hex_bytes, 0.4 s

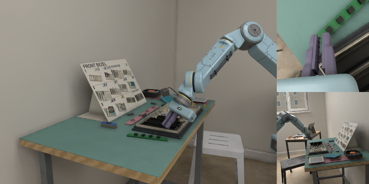R 102 288 795, -59 76 -28, -63 -21 75, 6. Base. Camera 352, 0 21 98, 100 0 0

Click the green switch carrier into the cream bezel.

87388682C61E789415C98800800800
